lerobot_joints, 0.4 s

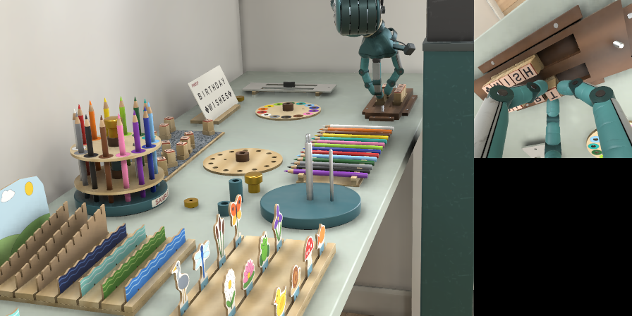R joints 77 -13 107 -42 -77 -100, 65 -278 45, -2 -13 -99, 87 49 -8, 17, tips 0 -17 152, 13 8 151, -15 9 152. Torso joints 812. Base. Camera -179 1640 515, 30 -90 -31, -95 -29 -6
{"j1.pos": 76.6, "j2.pos": -13.1, "j3.pos": 106.8, "j4.pos": -42.1, "j5.pos": -77.2, "j6.pos": -100.4, "grip.pos": 11, "thumb_x.pos": 0.0, "thumb_y.pos": -17.0, "thumb_z.pos": 152.0, "index_x.pos": 13.4, "index_y.pos": 7.8, "index_z.pos": 151.5, "middle_x.pos": -15.1, "middle_y.pos": 8.7, "middle_z.pos": 152.4, "t1.pos": 811.8, "forward.pos": 0.0, "left.pos": 0.0, "turn_left.pos": 0.0}

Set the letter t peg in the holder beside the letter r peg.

{"j1.pos": 78.3, "j2.pos": -13.2, "j3.pos": 106.5, "j4.pos": -41.7, "j5.pos": -74.3, "j6.pos": -99.8, "grip.pos": 1, "thumb_x.pos": -1.0, "thumb_y.pos": -9.4, "thumb_z.pos": 149.1, "index_x.pos": 11.3, "index_y.pos": 4.7, "index_z.pos": 150.4, "middle_x.pos": -7.8, "middle_y.pos": 0.0, "middle_z.pos": 148.2, "t1.pos": 811.9, "forward.pos": 0.0, "left.pos": 0.0, "turn_left.pos": 0.0}
